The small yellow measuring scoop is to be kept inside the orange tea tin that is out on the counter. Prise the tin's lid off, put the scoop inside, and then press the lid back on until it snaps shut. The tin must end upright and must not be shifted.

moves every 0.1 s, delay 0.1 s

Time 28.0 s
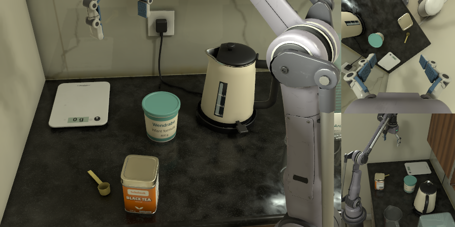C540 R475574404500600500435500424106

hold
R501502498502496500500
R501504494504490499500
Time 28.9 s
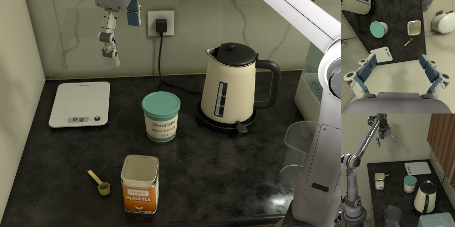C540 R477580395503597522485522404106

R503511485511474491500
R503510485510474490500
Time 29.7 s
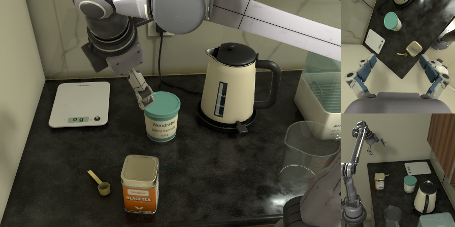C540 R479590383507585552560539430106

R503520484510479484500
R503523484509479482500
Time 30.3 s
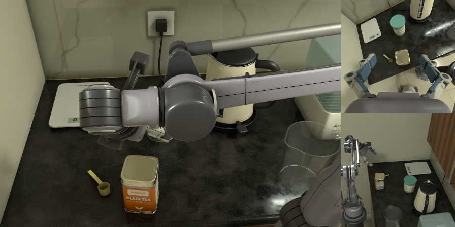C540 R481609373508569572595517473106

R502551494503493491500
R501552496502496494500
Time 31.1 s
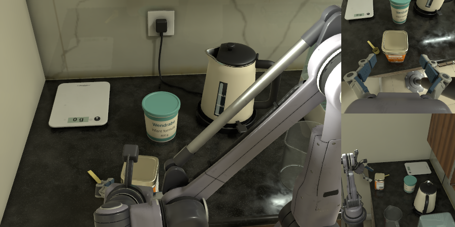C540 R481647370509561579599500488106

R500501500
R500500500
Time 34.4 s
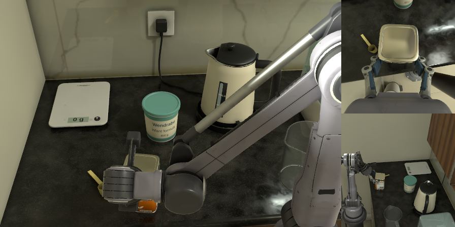C540 R480656379507579562599499490074

hold
R500501500
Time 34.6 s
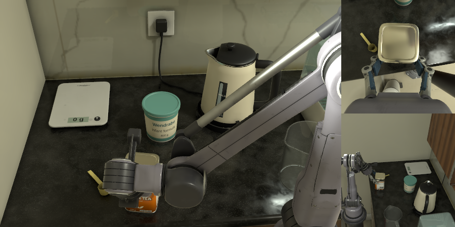C540 R480656379506581559599499490074

R500500499499500501527
hold
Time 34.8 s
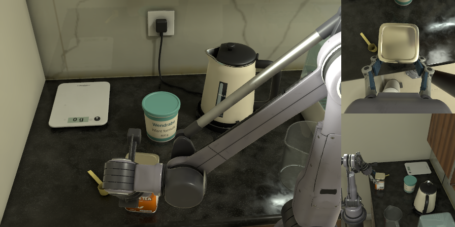C540 R480656379506581559599499490073

hold
hold
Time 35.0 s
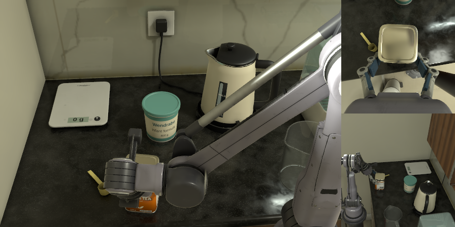C540 R480656378506581558599500490094

hold
R500499502496500500500
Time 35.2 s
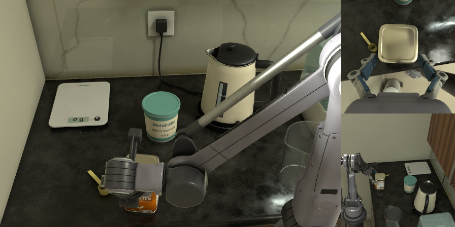C540 R480656378506581558599500490101

R500497503492500500500
R500495504488500501500
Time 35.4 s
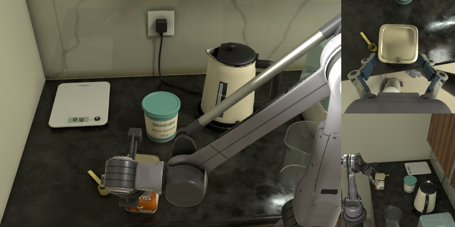C540 R480656379506582556599500490101

R500494505485500501500
R501494506483500501500
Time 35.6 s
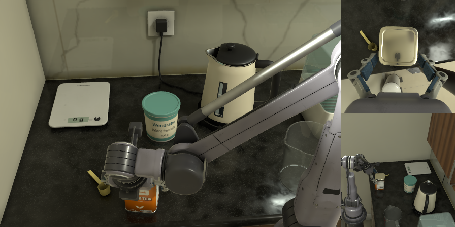C540 R480655380505587549599500490101

R500493507483500502500
R500493507483500502500
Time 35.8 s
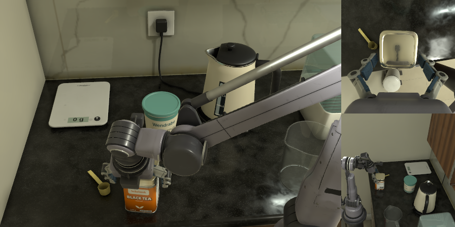C540 R480653381504594534599500490101

R501493506483500501500
R501493505484500501500
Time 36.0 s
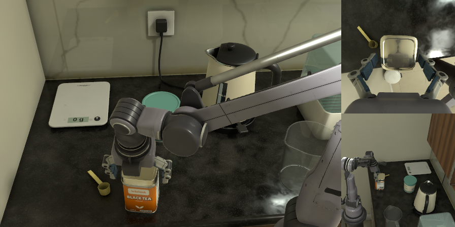C540 R481651383502598522599500490101

R500493505485500502500
R500495504489500501500
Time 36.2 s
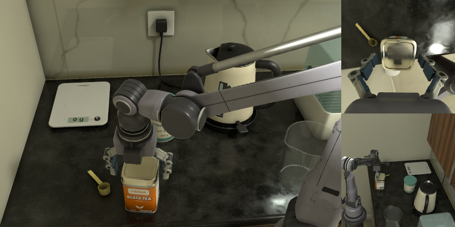C540 R481650383502599512599500490101

R500497503493500500500
R500499502496500500500
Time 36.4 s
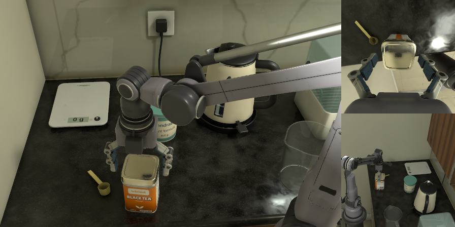C540 R481649384500600503599500490101

hold
R500500500
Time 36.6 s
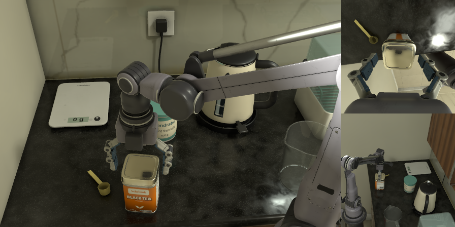C540 R481649385500600500599500490101

hold
hold
hold
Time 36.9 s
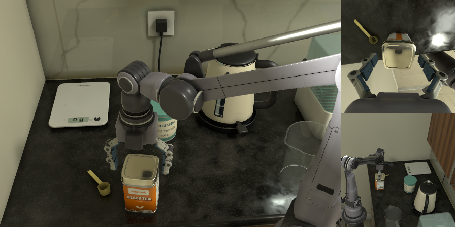C540 R481649385500600500599500490101

hold
R500500500500500500460
R500500500500500500460
R500500500500500500460
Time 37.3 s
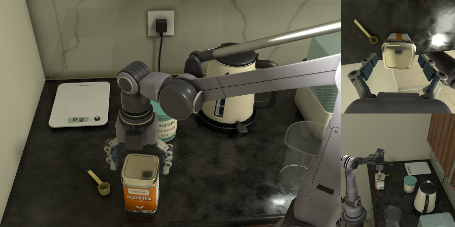C540 R481649385500600500599500490091

R500500500500500500460
R500500500500500500490
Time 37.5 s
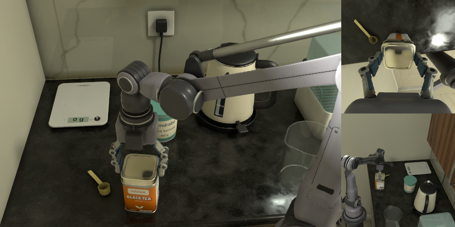C540 R481649385500600500599500490081

R500500500500500500490
R500495500500500500490
R500485500
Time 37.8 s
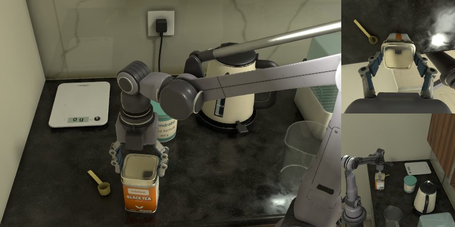C540 R481648385500600500599500490081

R501478500
R502475501
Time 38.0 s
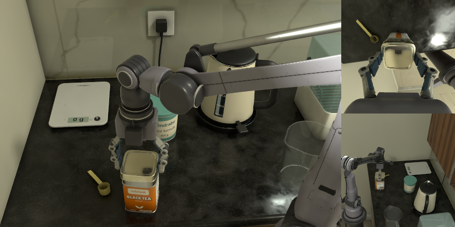C540 R481644385500600500599500490081

R511480508
R525491517
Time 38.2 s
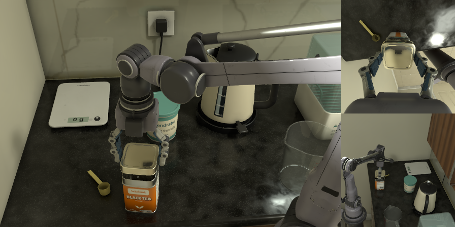C540 R482639385500600500599500490081

R536499523
R542502526
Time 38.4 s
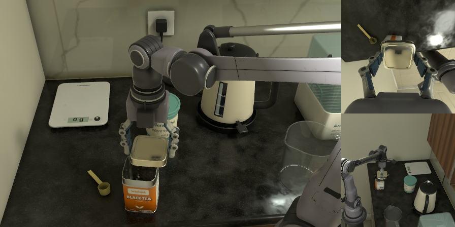C540 R491638391500600499599500490081

R541509526
R535522523
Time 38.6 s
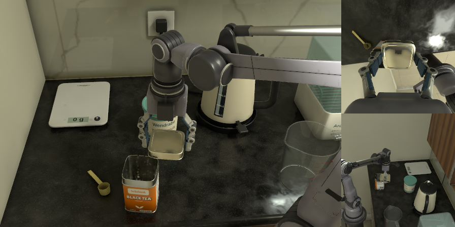C540 R500639396499600499599501490081

R526535517
R516545510
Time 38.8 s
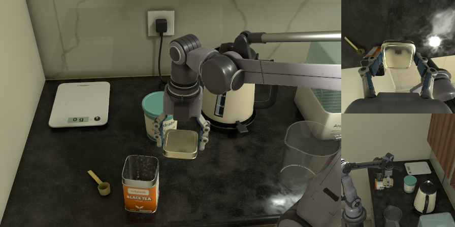C540 R506647400499600499599500490081

R509549505
R504547502
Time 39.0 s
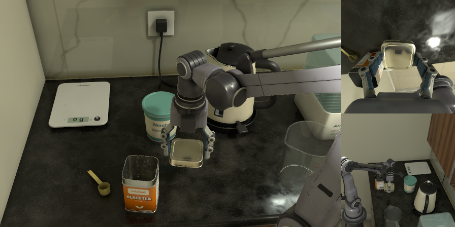C540 R508658402500600499599500490081

R502539500
R501529500
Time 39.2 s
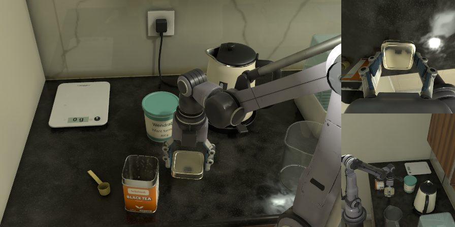C540 R508667402500600500599500490081

R501520500
R500512500
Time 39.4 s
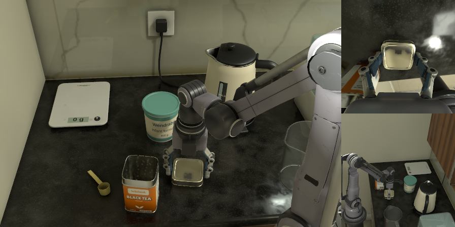C540 R509672402500600500599500490081

R500507500
hold
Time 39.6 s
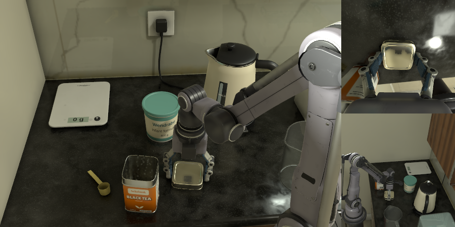C540 R509673402500600500599500490081

hold
hold
R500500500500500500517
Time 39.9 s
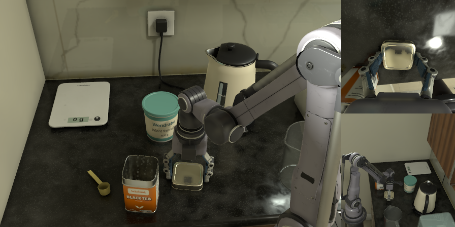C540 R509674402500600500599500490081

hold
hold
